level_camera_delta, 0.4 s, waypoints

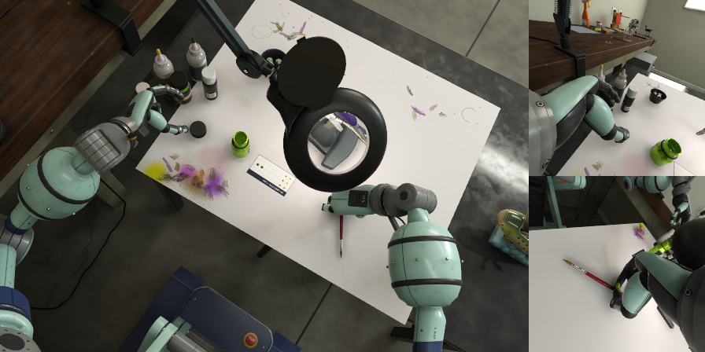R 225 974 226, 3 99 12, -99 1 14, 0, tips 17 36 106, 19 52 109, 7 44 66, -10 41 59. L -137 860 408, 68 71 17, 25 0 -97, 57, tips 15 -11 124, 24 -83 125, 6 -83 125, -10 -40 66. Camera 973, 5 95 30, 100 -5 0

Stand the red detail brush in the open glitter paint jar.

R506485494500500500501t501504498i501496498m500501498r500501498 L500500500500500500501t500501500i500500500m500500500r500500500
